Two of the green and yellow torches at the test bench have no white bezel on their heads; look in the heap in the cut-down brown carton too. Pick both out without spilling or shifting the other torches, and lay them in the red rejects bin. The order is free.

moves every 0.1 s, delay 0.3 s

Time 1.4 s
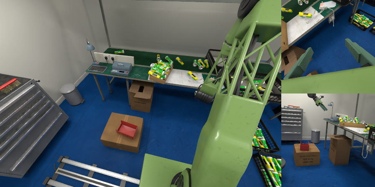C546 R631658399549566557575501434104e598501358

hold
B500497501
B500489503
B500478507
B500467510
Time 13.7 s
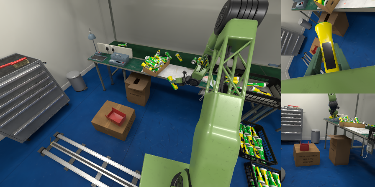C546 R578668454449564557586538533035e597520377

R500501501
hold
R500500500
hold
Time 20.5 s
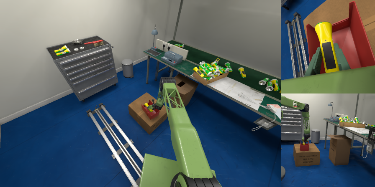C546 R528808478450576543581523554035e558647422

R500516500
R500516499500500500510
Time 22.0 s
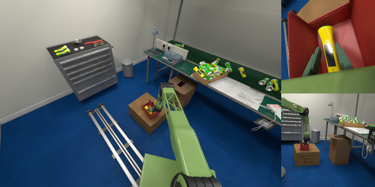C546 R528817478451575543581522554042e559658420

R506449502498502500500
R512452504496506500500
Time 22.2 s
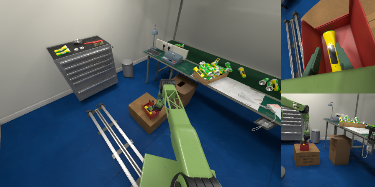C546 R528808478451575543581522554042e559649422

R519459506493511500500
R526464508490516500500
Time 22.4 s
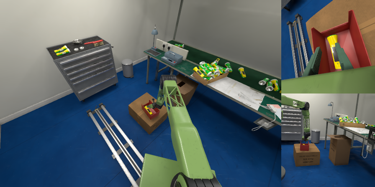C546 R528797478451576543581523553042e559637423

R530467510489518501500
R530467510490519501500
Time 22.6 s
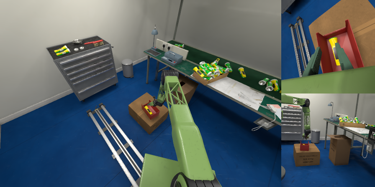C546 R531786479453577543584524549042e560626423

R531468510491519500500
R531467510492520500500
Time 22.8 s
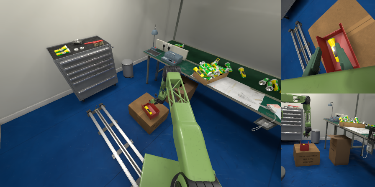C546 R537778480458580543589527537042e562617422

R531467510493520500500
R531467510494520500500
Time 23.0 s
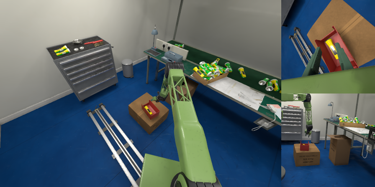C546 R543771483463583543593530521042e564608421

R531467510494520500500
R531467510495521500500
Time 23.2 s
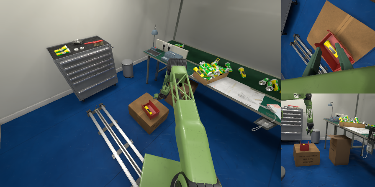C546 R550764485469585543595532505042e567601420

R531467510496521500500
R531468509496521500500
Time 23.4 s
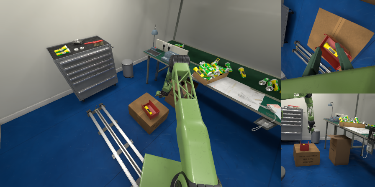C546 R559755488477587543594532485042e570590418

R531467510497521500500
R530467510498521500500
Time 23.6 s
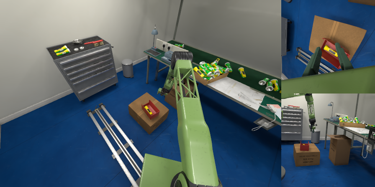C546 R564749489482589543591531473042e571587417

R530468509499521500500
R530468510500521500503
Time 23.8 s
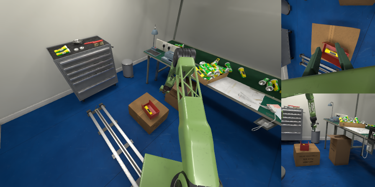C546 R571742491489590543585531458042e573580415

R530468510501521501503
R530467510501521501500
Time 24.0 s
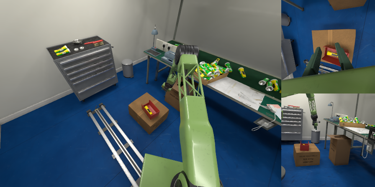C546 R578735493495590542577530444042e574575413

R530467510502522500500
R529467511503522500500
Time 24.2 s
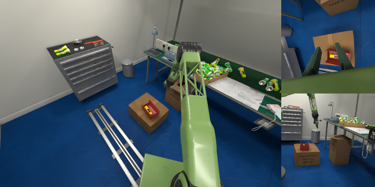C546 R585727495502590543567531432044e576570411

R529468510503521500500
R530468509504521500500
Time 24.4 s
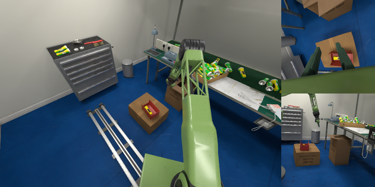C546 R591720497508590543555532422045e577565409

R530468509505521500500
R529469509505520500500
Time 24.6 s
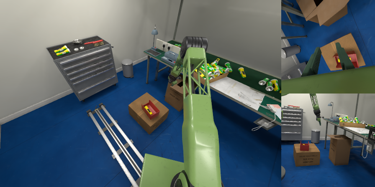C546 R598713499515589543540534415045e578561407

R528469509505520500500
R527468509506520500500
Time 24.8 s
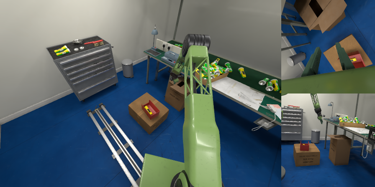C546 R604706501521588542526536411045e580558406

R527470509507520500500
R528470509508520500500
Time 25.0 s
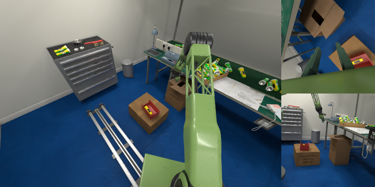C546 R611699503528587542512540409045e581555404

R529471508508520500500
R529472509508520500500
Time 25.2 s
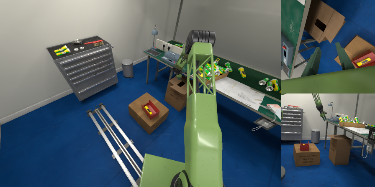C546 R617692505534585541498544410045e582552403

R529477509509519500500
R529480509510519500500
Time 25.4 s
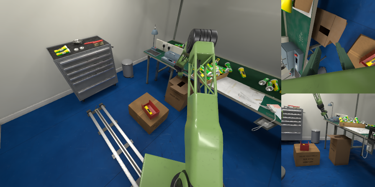C546 R625684507541582540481551416045e584550401

R530483509510519500500
R531486509509519500500
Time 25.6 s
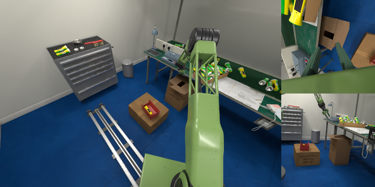C546 R631678509547580538468556423045e585550401

R533490509510519500500
R534494510511519500500
